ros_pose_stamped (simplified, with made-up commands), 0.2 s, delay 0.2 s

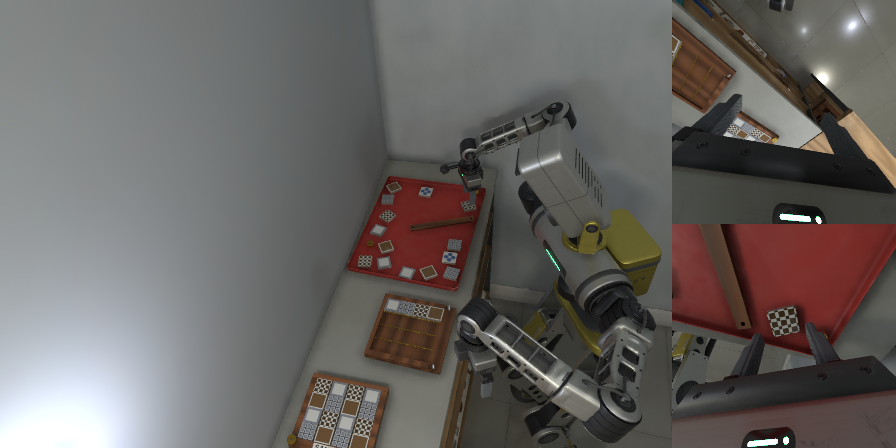R 128 -551 60, 0 0 -100, -4 -100 0, 58. L 402 221 298, 0 0 -100, 0 100 0, 110. Base. Camera 649 830 1466, -2 -71 -71, -97 19 -16
right_pose: {position: {x: 0.1281, y: -0.5507, z: 0.0602}, orientation: {x: -1.000, y: 0.018, z: 0.000, w: 0.002}}
right_gripper: {position: 0.0580}
left_pose: {position: {x: 0.4016, y: 0.2212, z: 0.2982}, orientation: {x: 0.000, y: 1.000, z: 0.000, w: 0.000}}
left_gripper: {position: 0.1100}
base: {forward: 0.0000, left: 0.0000, turn_left: 0.000}

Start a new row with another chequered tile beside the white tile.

right_pose: {position: {x: 0.1293, y: -0.5500, z: 0.0356}, orientation: {x: -1.000, y: 0.017, z: 0.000, w: 0.002}}
left_pose: {position: {x: 0.4012, y: 0.2214, z: 0.2979}, orientation: {x: 0.000, y: 1.000, z: 0.000, w: 0.000}}
base: {forward: -0.0003, left: 0.0000, turn_left: 0.000}
